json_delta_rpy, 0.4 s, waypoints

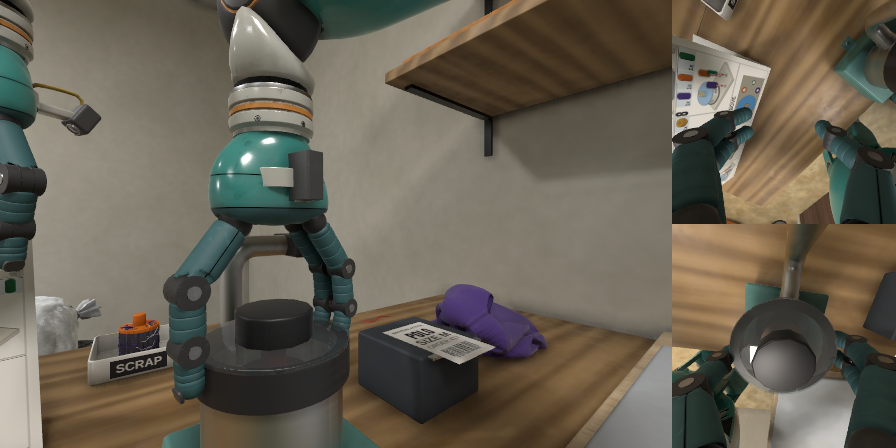R 396 137 997, 2 0 -100, 90 -43 2, 101, tips 0 -60 146, 12 57 146, -12 58 146. L 334 352 1067, 1 1 -100, -9 -100 -1, 69, tips 0 44 146, 12 -43 147, -12 -43 147. Base. Head 17 0. Camera 193 27 1084, 95 30 0, 30 -95 0

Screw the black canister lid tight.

{"right": {"position": {"x": -1.4, "y": -0.9, "z": 8.6}, "rotation": {"roll": -0.3, "pitch": -0.1, "yaw": 2.1}, "grip": 0.86, "thumb": {"thumb_x": 0.0, "thumb_y": -4.0, "thumb_z": -0.3}, "index": {"index_x": 0.0, "index_y": 4.2, "index_z": -0.1}, "middle": {"middle_x": 0.0, "middle_y": 4.2, "middle_z": -0.1}}, "left": {"position": {"x": -0.3, "y": -0.2, "z": 0.3}, "thumb": {"thumb_x": 0.0, "thumb_y": 0.3, "thumb_z": 0.0}, "index": {"index_x": 0.0, "index_y": -0.4, "index_z": 0.0}, "middle": {"middle_x": 0.0, "middle_y": -0.5, "middle_z": -0.1}}, "base": {"forward": -0.1, "left": -0.1, "turn_left": 0.0}, "head": {"pan": 0.0, "tilt": -0.1}}
